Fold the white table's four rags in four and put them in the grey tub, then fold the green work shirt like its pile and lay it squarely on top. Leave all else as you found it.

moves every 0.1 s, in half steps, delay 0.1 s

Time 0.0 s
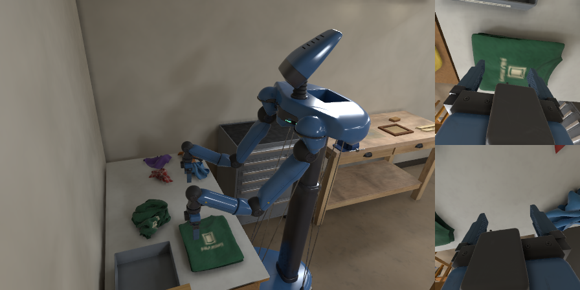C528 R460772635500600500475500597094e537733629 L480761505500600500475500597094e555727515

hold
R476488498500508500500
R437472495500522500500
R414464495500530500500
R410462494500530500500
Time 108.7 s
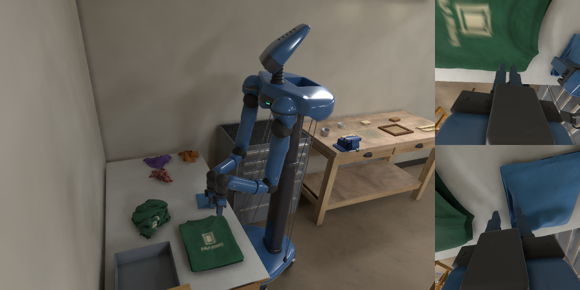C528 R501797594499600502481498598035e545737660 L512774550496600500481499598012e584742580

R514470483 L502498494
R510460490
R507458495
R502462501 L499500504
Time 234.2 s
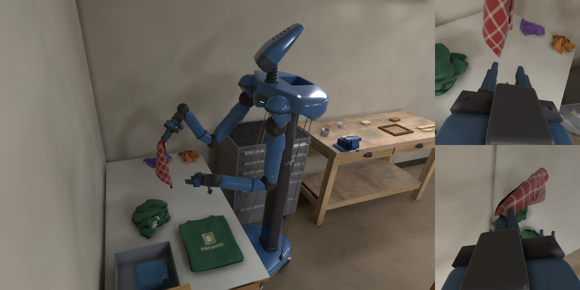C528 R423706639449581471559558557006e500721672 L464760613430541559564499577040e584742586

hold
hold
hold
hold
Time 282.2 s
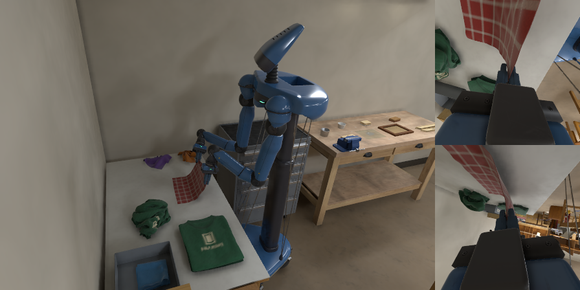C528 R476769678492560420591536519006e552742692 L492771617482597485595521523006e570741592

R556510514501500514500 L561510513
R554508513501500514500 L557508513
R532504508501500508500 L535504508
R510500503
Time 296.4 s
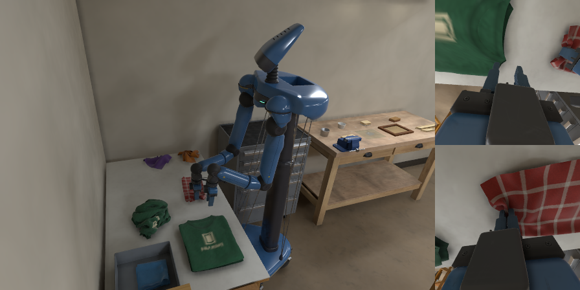C528 R475801617499600500476500597007e534738671 L498773573492600499476499597035e576742585

R498506512
R498506512
R498506512
R498506512
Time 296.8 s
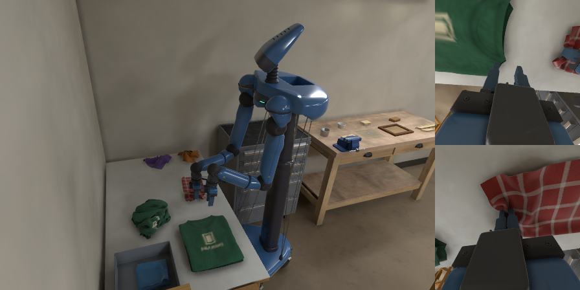C528 R475801619499600500476500597007e535738672 L498773573492600499476499597035e576742585

R498506512
hold
hold
hold
R500506503501500498497
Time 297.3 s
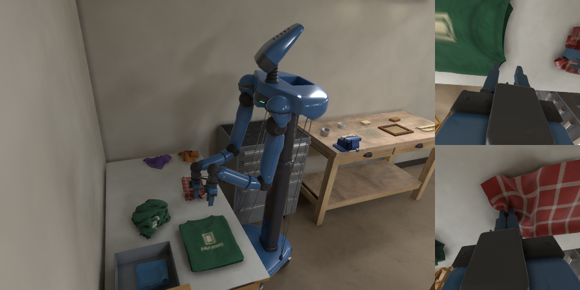C528 R474801621499600500476500597007e535738673 L498773573492600499476499597035e576742585

hold
R500506503500500500500
hold
hold
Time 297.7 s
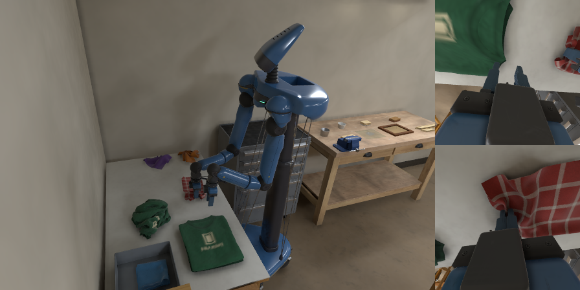C528 R474801621500600500475500597004e535738673 L498773573492600499476499597035e576742585

hold
R500506503500500500504
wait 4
R499488507
R500476513501502498500
R499468514
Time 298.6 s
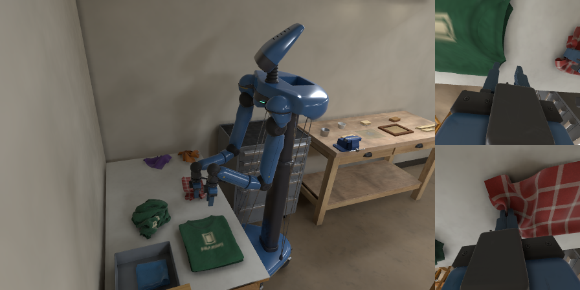C528 R474800621500600500475500597004e535738673 L498773573492600499476499597035e576742585

R499464514
R497464513
R498466512
R499480507
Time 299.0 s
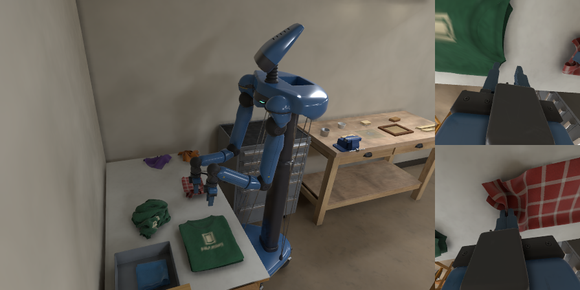C528 R474793624500600500476500597004e536739675 L498773573492600499476499597035e576742585

R499494502
hold
hold
hold
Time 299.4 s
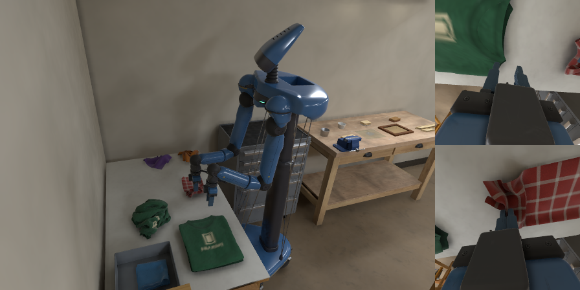C528 R474790625500600500476500597004e536739675 L498773573492600499476499597035e576742585

hold
R498476512498500499500
R494454523494500498500
R490452531494500498500
R491460536494498498500
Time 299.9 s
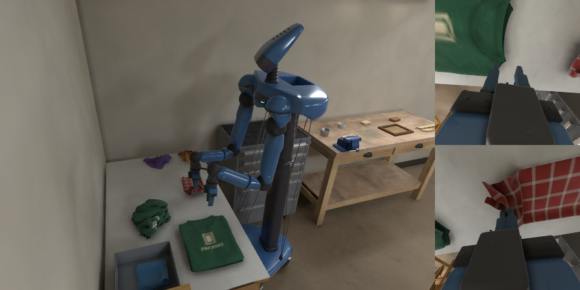C528 R473785628501600498476502597004e536739676 L498773573492600499476499597035e576742585

R493470538491498498500
R490478541490500497500
R489482545488500496500
R487486548487500497500
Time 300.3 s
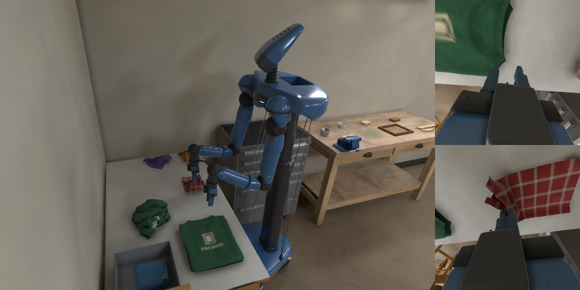C528 R471778636503600492475509596004e537740680 L498773573492600499476499597035e576742585

R487490551487500497500
R488494552487500497500
R488500550485502496500
R487508548485502496500
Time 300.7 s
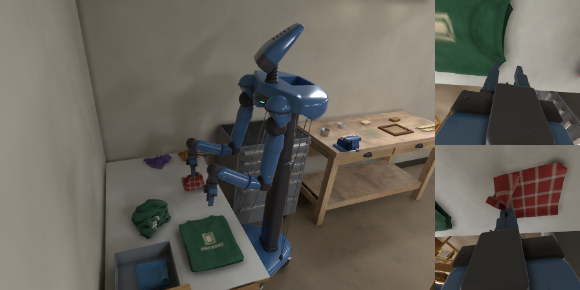C528 R468776647505598481475520595004e538740684 L498773573492600499476499597035e576742585

R487516548485500496500
R489520548485500496500
R489524545487500497500
R489528542487500497500
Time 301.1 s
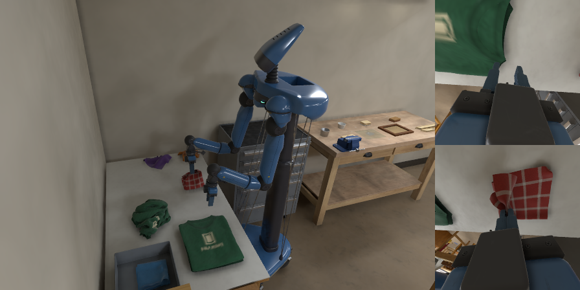C528 R465779658508595470477532592004e538741688 L498773573492600499476499597035e576742585

R490528541485500496500
R493530538485500496500
R491534534487500497500
R490538531487500497500
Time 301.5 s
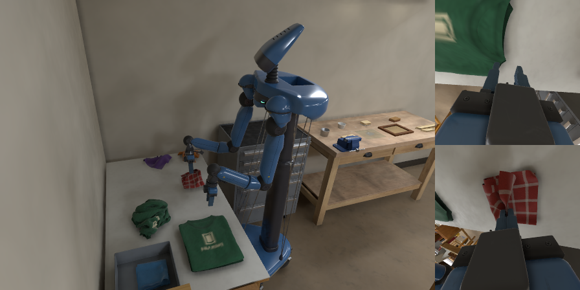C528 R463785667511591459478542588004e536740690 L498773573492600499476499597035e576742585

R493542531487500497500
R494542526488500498500
R496526515493500499500
R498508506
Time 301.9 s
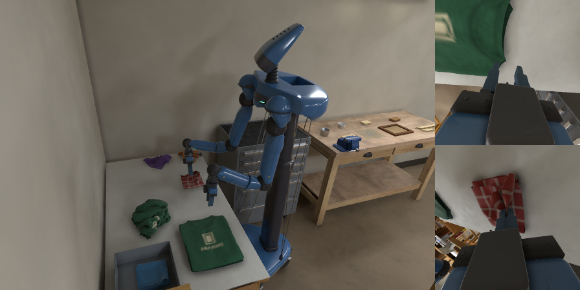C528 R461794673513586450479551583004e533739693 L498773573492600499476499597035e576742585

hold
hold
R501500498500500500531
hold
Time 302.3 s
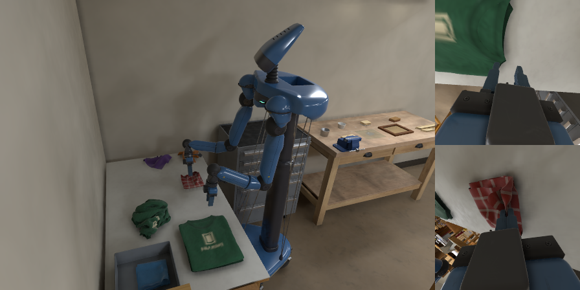C528 R461795674513585450479552583004e532739693 L498773573492600499476499597035e576742585

hold
hold
hold
hold
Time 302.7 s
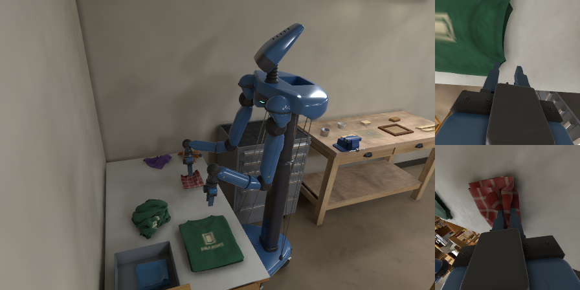C528 R461796674513585450479552583022e532739693 L498773573492600499476499597035e576742585

hold
hold
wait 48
R501502508513500503500
R499504517526502506500
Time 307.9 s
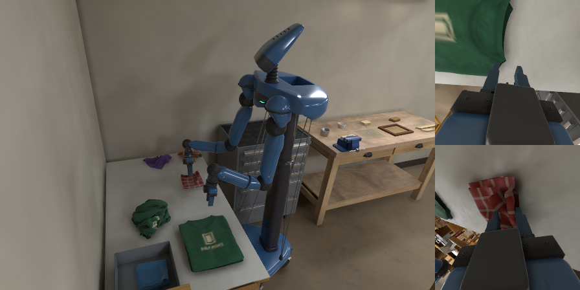C528 R461796674513585449479552583035e532739693 L498773573492600499476499597035e576742585

R497504523531502510500
R494502526531500510500
R495504532531500507500
R493504538528500507500
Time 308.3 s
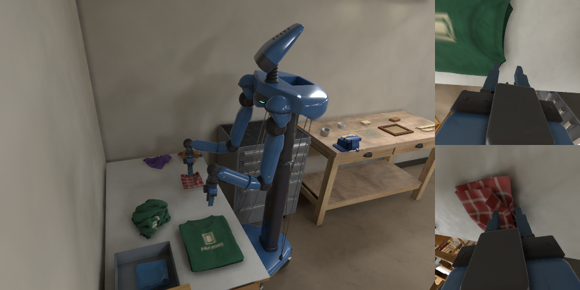C528 R460796679508595469477532592035e536740692 L498773573492600499476499597035e576742585

R489502548523500506500
R490502554522500505500
R493500546522500505500
R498494532519500505500
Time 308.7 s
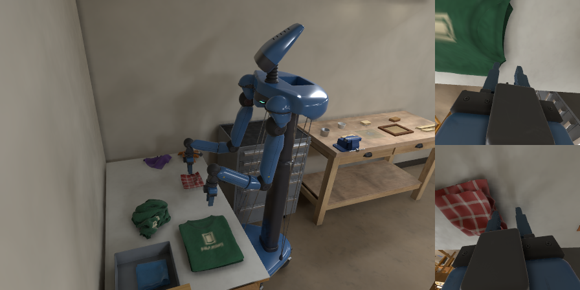C528 R458797689503599487476513596035e536740691 L498773573492600499476499597035e576742585

R501476518513500503500
R504458511509500502500
R506454505506500502500
R507458501
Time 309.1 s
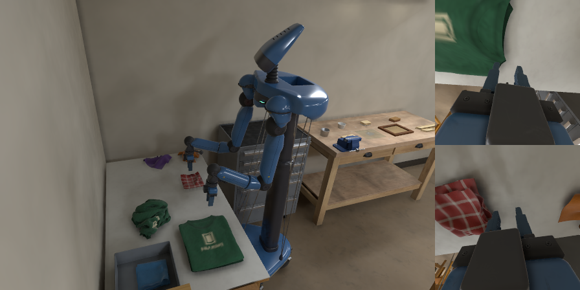C528 R458792694500600498476502597035e538741691 L498773573492600499476499597035e576742585

R509462495
R510464488
R511464480
R511466473
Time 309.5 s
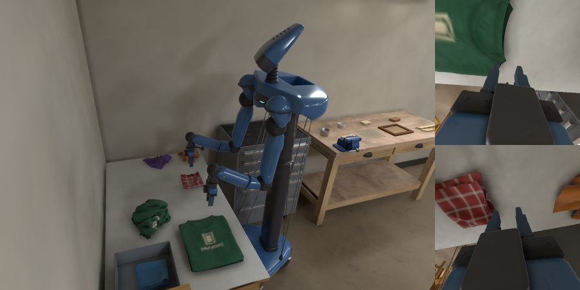C528 R460783693500600499476500597035e539741691 L498773573492600499476499597035e576742585

R514468467
R515470466
R509482479
hold
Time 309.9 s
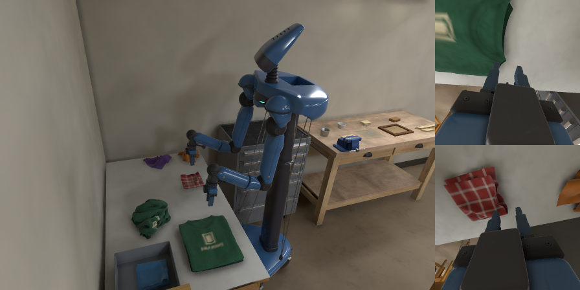C528 R463776686500600500476500597035e540741690 L498773573492600499476499597035e576742585

R500500500
hold
R497498503 L498500506500500500519
R487494516502500504500 L487500528
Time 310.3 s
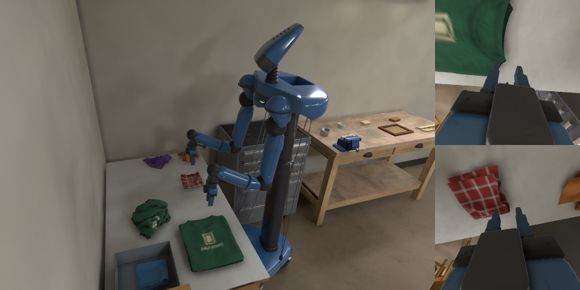C528 R463776685500600499476501597035e540741690 L498773573492600499476499597035e576742585

R475490528501500508500 L476500555500498497500
R468490533 L470500569
R470492534 L469502570500498497500
R471492533 L470504569501498496500
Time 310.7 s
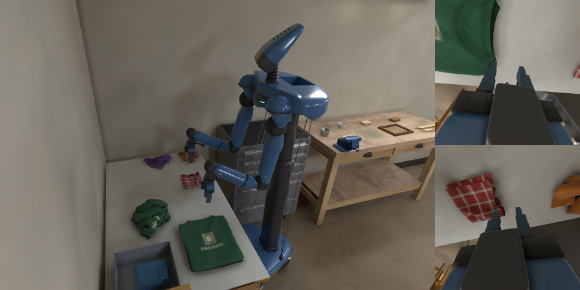C528 R459774690496600500476499597035e537740690 L493773583494600498475500597052e572742586

R472490531 L473504568503498497500
R475490528502500501500 L473504568503498497500
R476490527 L474504567503498497500
R475490528 L474504567501498498500
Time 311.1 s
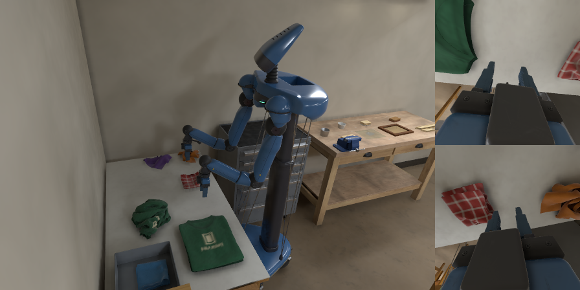C528 R452772697496600500476499597035e530739692 L487774599497600499473500596054e564740589

R475492528501500498500 L474506567501498498500
R474492525 L476506565501498498500
R475492524 L477506566503498497500
R477492522500500497500 L477508566
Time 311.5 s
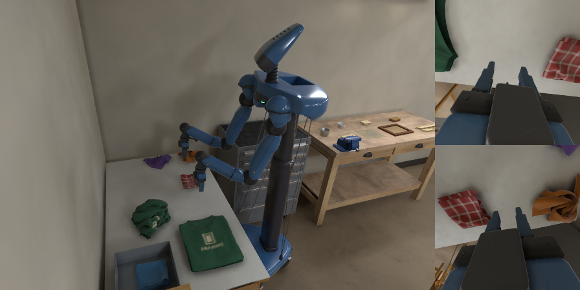C528 R447770703497600500475499597035e524737694 L481776613499600499472501596054e556738593

R478492521501500493500 L477510569501498498500
R480492522 L475512575
R478494524 L473516581
R477494525 L475522582
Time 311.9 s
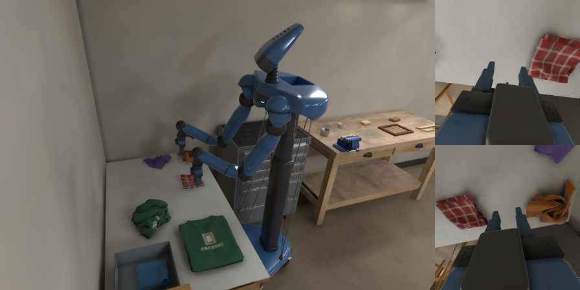C528 R442769708500600501475499597035e517734696 L476778629500600500470501596054e548735600

R477494522 L474526580
R478494518500500500500 L479528568
R481494513 L484532554
R482492506 L491540534
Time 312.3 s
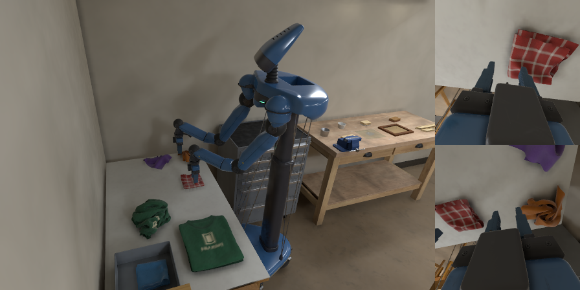C528 R437768713500600501475500597035e512731699 L470784646501600499470501595054e540729609

R484492500 L495546516
R485492496 L496560505
R487492494 L500568500
L501544498
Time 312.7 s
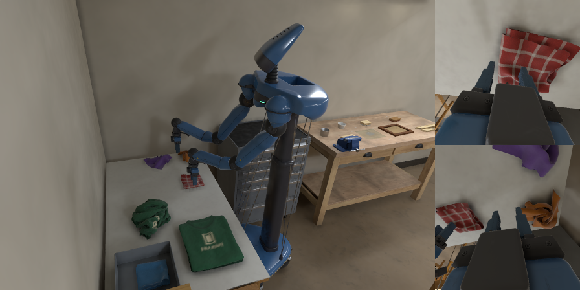C528 R433766714500600501475500597035e508729699 L469795651500600500470500596054e537726612

R497498500 L500514500
L500500500
hold
hold
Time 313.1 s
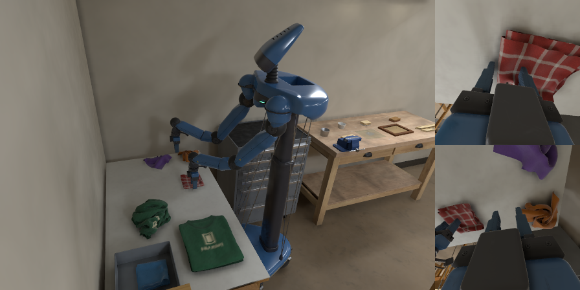C528 R432766714500600501475499597035e507728699 L469801651500600500470500596054e536725612

hold
L500500500500500500497
hold
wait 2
L501500498500500500497
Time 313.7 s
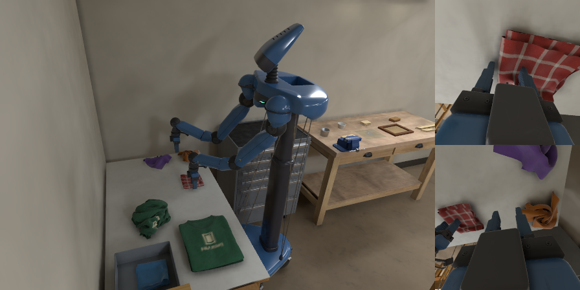C528 R432766714500600501475499597035e507728699 L469801651500600500470500596052e537725612

hold
L500500500498500499497
hold
L500500500500500500497
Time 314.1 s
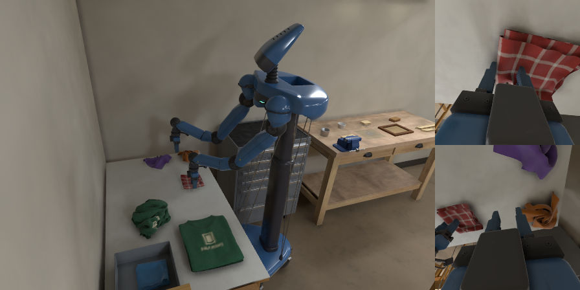C528 R432766714500600501475499597035e507728699 L469801651500600500470500596046e536725612

hold
L500502500500500500497
L500504500
L501504498500500500497
